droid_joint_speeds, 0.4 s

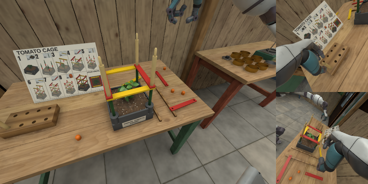R joints 118 77 -46 95 121 -100 -41, 602 -483 393, 0 0 -100, 34 94 0, 24, tips 24 28 133, 25 89 135, 9 55 92. L joints 115 66 -71 102 92 -65 -7, 769 324 166, -3 2 -100, -75 66 3, 35, tips 21 -30 153, 34 -86 155, 9 -86 154. Torso joints 281. Base. Head -32 43. Camera 247 -44 495, 62 -39 -68, -53 -85 0

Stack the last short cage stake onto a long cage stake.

[0.00, 0.00, 0.00, 0.00, 0.00, 0.00, 0.00, 0.80, 0.000, 0.000, 0.000, 0.000, 0.000, 0.000, 0.000, 0.000, 0.000, -0.16, 0.01, -0.02, 0.01, -0.08, 0.15, -0.02, 0.79, 0.002, -0.015, 0.000, 0.000, 0.016, 0.000, 0.003, 0.010, 0.000, 0.000, 0.000, 0.000, 0.000, 0.00, 0.00]
